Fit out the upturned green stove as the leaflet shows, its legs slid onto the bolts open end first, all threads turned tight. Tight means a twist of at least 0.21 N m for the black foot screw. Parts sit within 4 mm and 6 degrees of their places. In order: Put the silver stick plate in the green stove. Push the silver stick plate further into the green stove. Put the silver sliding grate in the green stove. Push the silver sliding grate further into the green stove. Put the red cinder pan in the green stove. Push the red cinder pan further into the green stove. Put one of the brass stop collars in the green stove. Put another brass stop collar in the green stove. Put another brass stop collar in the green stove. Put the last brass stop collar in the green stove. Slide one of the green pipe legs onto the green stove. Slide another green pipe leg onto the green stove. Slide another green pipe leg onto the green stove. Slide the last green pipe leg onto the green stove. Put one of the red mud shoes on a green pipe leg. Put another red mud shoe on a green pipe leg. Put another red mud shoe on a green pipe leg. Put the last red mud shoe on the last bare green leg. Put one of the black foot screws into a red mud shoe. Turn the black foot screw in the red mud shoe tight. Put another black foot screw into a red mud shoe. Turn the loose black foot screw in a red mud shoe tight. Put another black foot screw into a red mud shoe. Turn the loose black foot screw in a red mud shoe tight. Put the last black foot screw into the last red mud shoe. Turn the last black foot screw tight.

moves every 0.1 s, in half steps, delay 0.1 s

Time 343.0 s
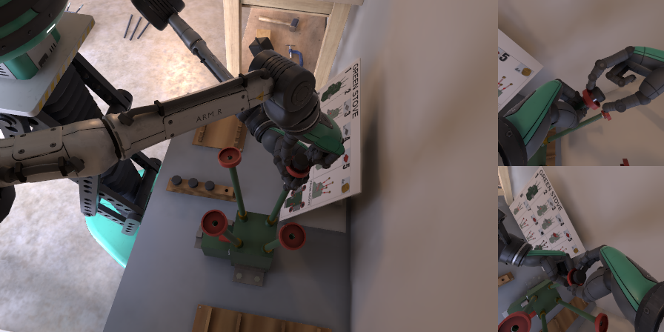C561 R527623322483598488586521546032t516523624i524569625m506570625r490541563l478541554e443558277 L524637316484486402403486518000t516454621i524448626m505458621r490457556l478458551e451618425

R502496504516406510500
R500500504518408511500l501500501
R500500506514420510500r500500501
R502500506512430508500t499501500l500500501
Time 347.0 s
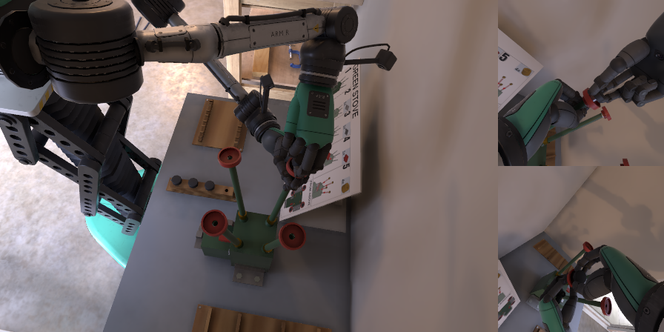C561 R529624321484598489496488401020t514529624i524563624m505566626r490543556l478542551e461562320 L524637316484486402403486518000t516454621i524448626m505458621r490457556l478458551e451618425

hold
R496496506500494502500t502528489i497488496m500484493
R496496506502482502500t500513496i499495498m500492497
R496494506508450506500t500499500i500501500m500500501
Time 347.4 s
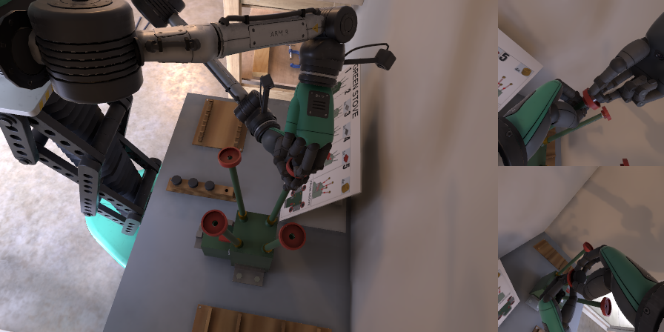C561 R529624322484598488501488401020t515529624i524563625m505566626r490543556l478542551e461561317 L524637316484486402403486518000t516454621i524448626m505458621r490457556l478458551e451618425

R496494506514418512500t499499500m500501500
R496494506516402514500t499499500i500501500m500502500e469454399
R496496506518398513500t498499500i500502500m500503500
R496498508518398513500t499498500i500503500m500504500
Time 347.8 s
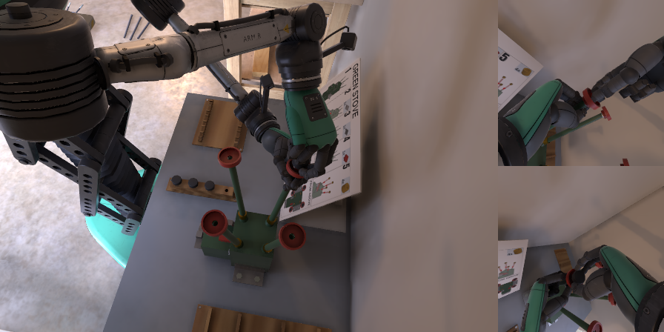C561 R528624321483598488562501422026t516526625i525566625m505568626r490543556l478542551e455553298 L524637316484486402403486518000t516454621i524448626m505458621r490457556l478458551e451618425

R496498508518398511500t499498500i500503500m500502500e451486411
R496498508520396511500t499498499e450496419
R496496508520396513500i500499500e452506431
R498496508518400511500m500501500e463516449
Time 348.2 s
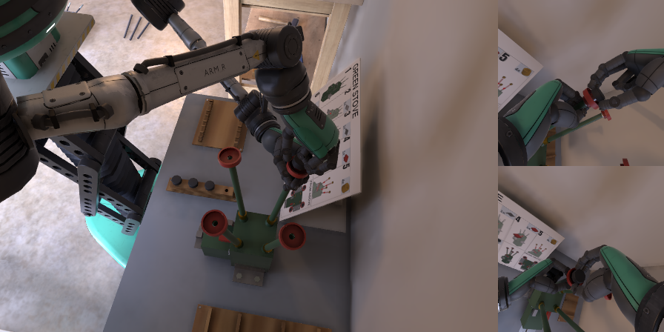C561 R527624321483598488598516486030t514524624i525568625m505570626r490543556l478542551e446552281 L524637316484486402403486518000t516454621i524448626m505458621r490457556l478458551e451618425

R498496508518402509500
R498496508518404509500
R500496506518406509500
R500496506518406509500
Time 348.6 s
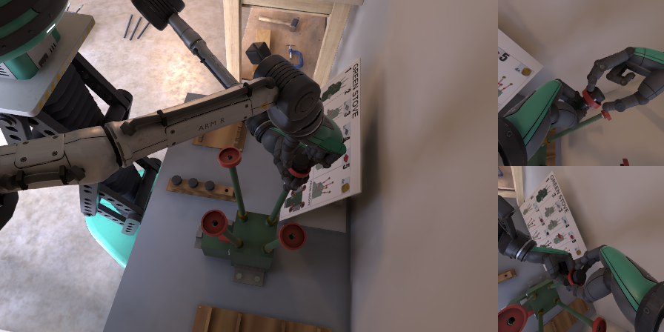C561 R527624321483598487581521555031t514523624i525567625m505571626r490543556l478542551e443559277 L524637316484486402403486518000t516454621i524448626m505458621r490457556l478458551e451618425

R500496506518404509500
R500496506518408509500m500499500
R502498506514420510500
R502500504510430508500t501500500i499501500r500500503l500498504
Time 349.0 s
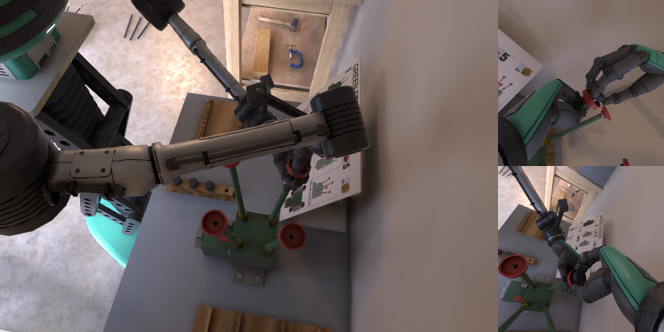C561 R527623321484598488527516595030t514523624i525567625m505570626r490543556l478542551e451567289 L524637316484486402403486518000t516454621i524448626m505458621r490457556l478458551e451618425

R500498506508446506500t501500501i499502501m501500500r500499503l500499503
R498498506504472504500r500498507l501498506
Ri500502500r500499504
R500498504498498500500r500500504l500500503
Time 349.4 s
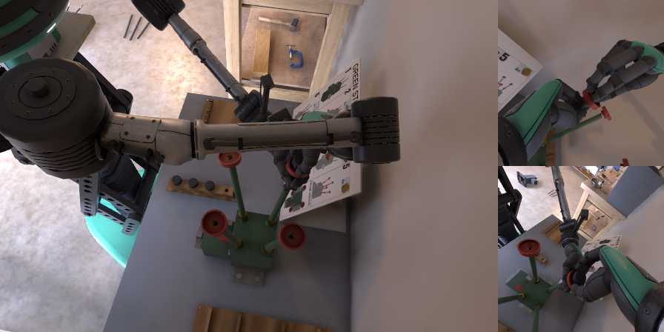C561 R527624321484598489502512599031t515523624i524569626m506570626r490541562l479539556e456568300 L524637316484486402403486518000t516454621i524448626m505458621r490457556l478458551e451618425

Rr500500502l500500502
R500498506r500500502l500500502
R500498506500502500500t500505500i500496501m500494500r500499503l501499502
R500498506500504498500t500506500
R500498506498508498500i500495500m500494499
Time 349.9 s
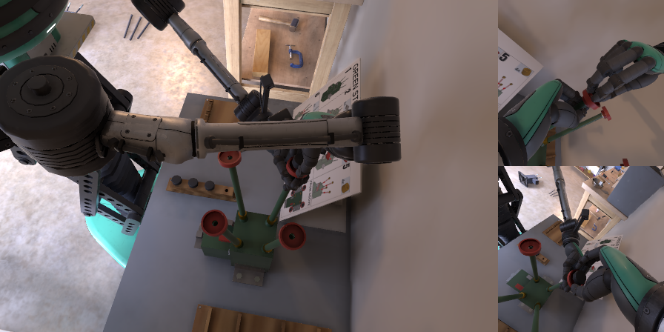C561 R527624321484598489503512599026t515526625i524567626m506567626r490540566l479539559e456568299 L524637316484486402403486518000t516454621i524448626m505458621r490457556l478458551e451618425

R498498504496514498500t500505499i499497499e489490470
R500498506494530496500t502522493i498490497m500489495r500500498l500501498
R500500506490558492500t505537484i497483494m499481491r500500497l500500497
R498498506486578490500t506542479i497480492m499478489l501500497
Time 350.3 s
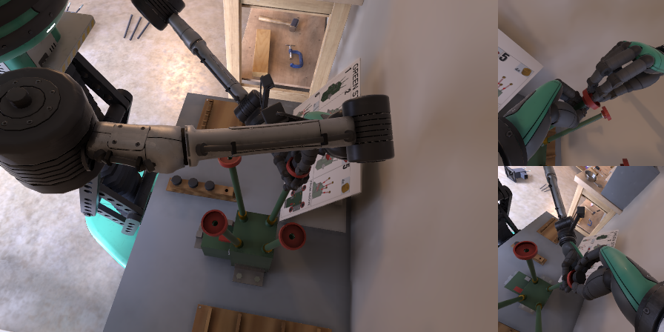C561 R528624321484598488528516595021t515529624i523564625m507566625r490540564l479539558e451566288 L524637316484486402403486518000t516453621i524448626m505458621r490457556l478458551e451618425

R498498506486586488500r500500497l501500497e450470427
R500498506486588488500t505541479i497479491m498476489r500500497
R500498506486590488500t505540480l500500498
R500498506484590488500t505537482i498480493m500478490r500500497l500500498
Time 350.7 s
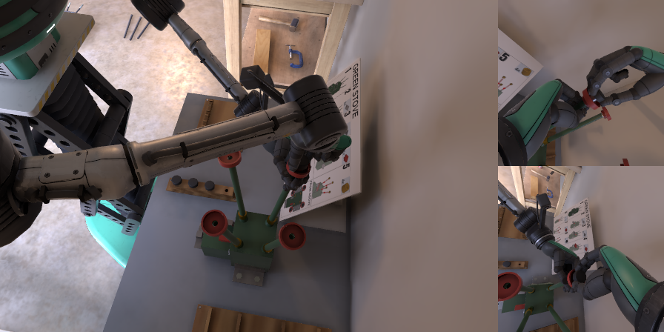C561 R527624322484598488581520555018t516530624i522564625m499563625r491540561l479539555e442559277 L524637316484486402403486518000t516453621i524448626m505458621r490457556l478458551e451618425

R500498506484588490500t502535484i499480493m506483492l500500498
R500498506484592490500t500532486i499482493m506485493r500501497l500501498
R500498508482602489500t499530487i497483494m503484493
R500498508480608487500t499525490i497486495m502486494l500501499
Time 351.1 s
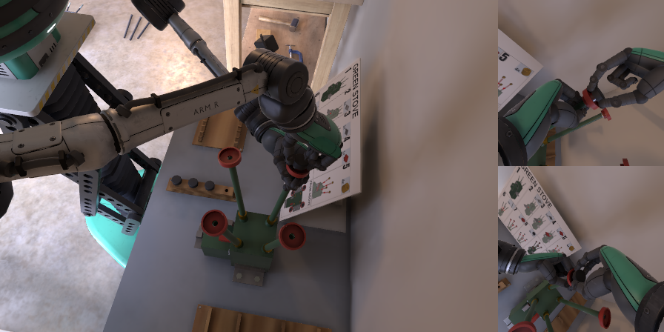C561 R528624322484598489599516498019t516530624i525563625m505565625r491540558l479540553e445553281 L524637316484486402403486518000t516453621i524448626m505458621r490457556l478458551e451618425

R500498506480612487500t500523491i497488496m501486495r499501499l500501499
R502498506480612489500t501523492i497489496m500487495r499501499
R500498504478612489500m499486495l500501499e555516606
R500496504480610489500t503526490i497488496m499485494r500501499
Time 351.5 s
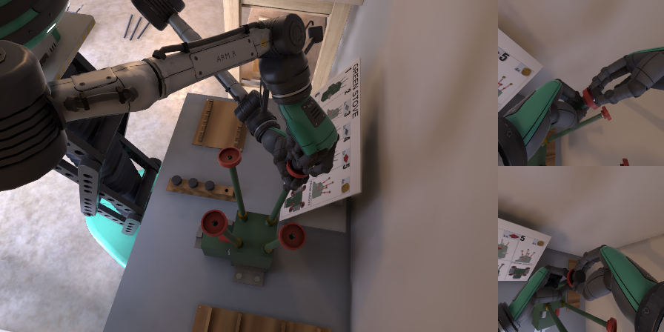C561 R528624322484598489557500418021t514529624i525563625m506566625r490542557l478541551e456554298 L524637316484486402403486518000t516454621i524448626m505458621r490457556l478458551e451618425

R500496506482602489500t504530489i497487496m499484494
R498496506484588490500t504533487i496486495m500483493r500501499
R496496506490552494500t505534486i496485495
R496496506496518498500t504533486
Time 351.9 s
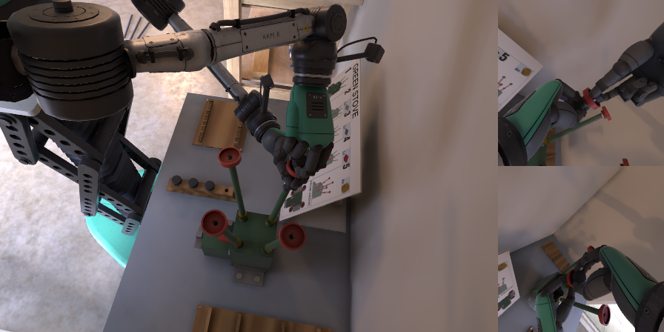C561 R528624321484598488500488401020t514529624i525563625m506566625r490542556l478542551e461562318 L524637316484486402403486518000t516454621i524448626m505458621r490457556l478458551e451618425

Rt504531487i497485495
Rt504530488i497486495m499484493
R498498506500500500500t504529489
hold
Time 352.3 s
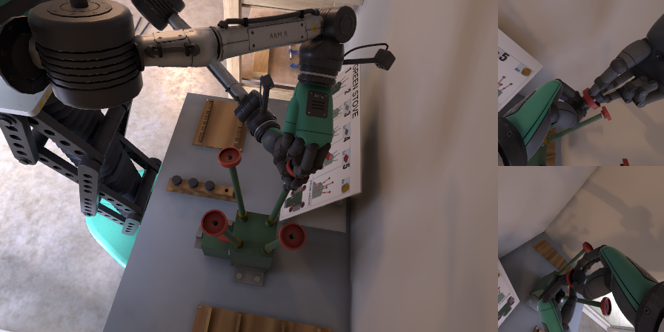C561 R528624321484598488496487401020t515529624i525563625m506565625r490543556l478542551e461563319 L524637316484486402403486518000t516454621i524448626m505458621r490457556l478458551e451618425

hold
hold
R498496506502494502500t502525491i497488496m500487495
R498496506502484504500t501511497i499495498m500494498
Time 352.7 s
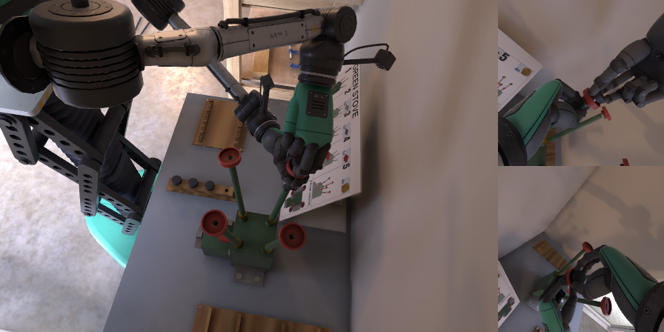C561 R528624321484598488497488401020t515529624i524563625m505565625r490543556l478542551e461562318 L524637316484486402403486518000t516454621i524448626m505458621r490457556l478458551e451618425

R498496508508452506500t500499500i500501500m500501500
R498494508514420510500i500501500
R498494506518402513500t499498500i500501500m500502500e469456397
R496496506518392513500t499498500i500501500m500502500
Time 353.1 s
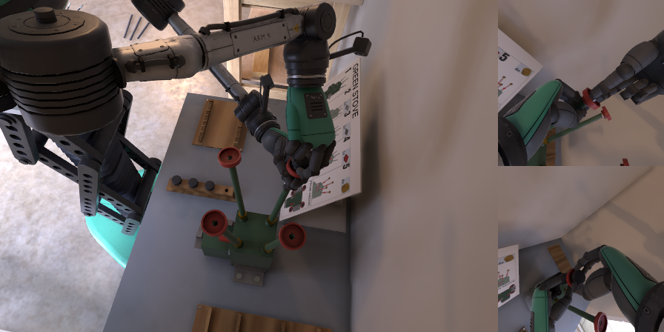C561 R528623322484598488547497412025t516526625i525565625m505567626r490543556l478542551e457556302 L524637316484486402403486518000t516453621i524448626m505458621r490457556l478458551e451618425

R496498506520388513500t499496500i500504500m500504500r500500501
R496498508520386515500i499505500m501503500r500497503l500499501e447490407
R498498506520388513500t500498500m501501500r500498506l500498505e450498423
R498498506520394511500i499501500r500499504l500499504
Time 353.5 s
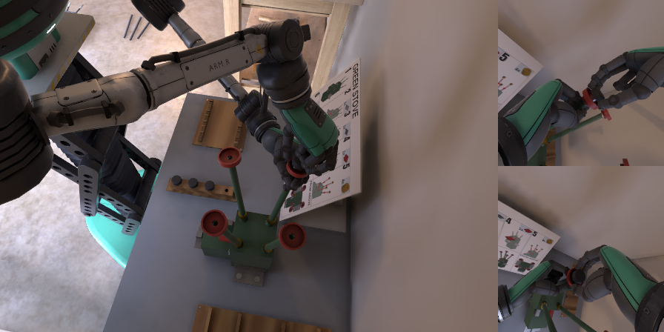C561 R527623322483598488598515487032t515523624i524571625m506570626r490540560l478540554e447553283 L524637316484486402403486518000t516453621i524448626m505458621r490457556l478458551e451618425

R498498504518404509500t500501500r500500503l500499503
R500496504514422508500r500500502l501498503
R500498504512436508500l501499503
R500498506510442508500r500500502
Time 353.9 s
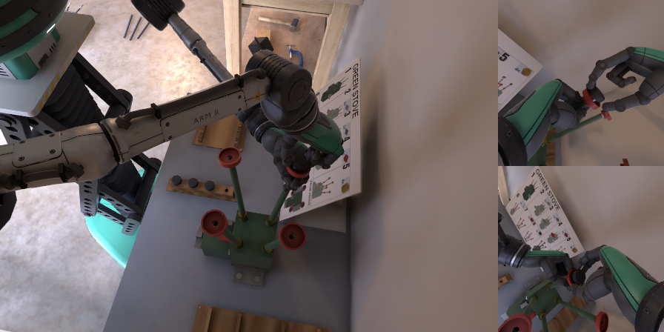C561 R527623321484598488588520543031t515524625i524570625m506570626r490540563l479539558e442558276 L524637316484486402403486518000t516453621i524448626m505458621r490457556l478458551e451618425

R500498504510442506500r500500502l500500502
R500498506510442508500r500500502
R500500506510442508500r500500502l500500501e521518523
R500500506510440508500
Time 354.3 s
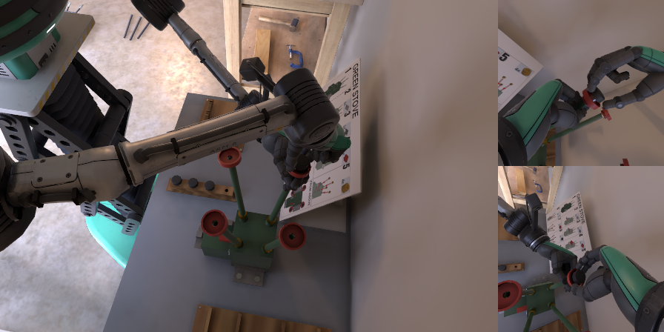C561 R527623321483598488564520574031t515524625i524570625m506570626r490540565l478538559e444563279 L524637316484486402403486518000t516453621i524448626m505458621r490457556l478458551e451618425

R500498504510440506500
R500500506510438508500
R502500504510436508500
R502500506510436508500
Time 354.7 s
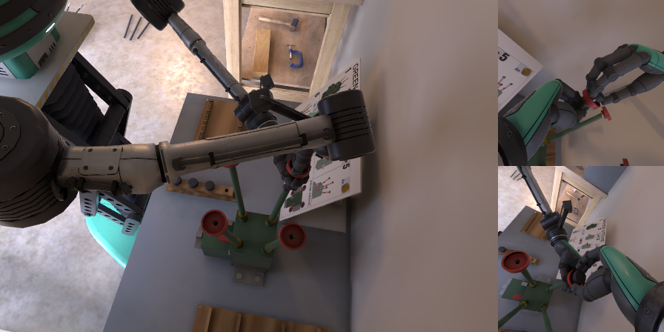C561 R527623321484598489522515596031t515524625i524570625m506570626r490540566l478539559e452567290 L524637316484486402403486518000t516453621i524448626m505458621r490457556l478458551e451618425

R498500506506456506500
R498498508500482502500
R500496504498496500500
hold
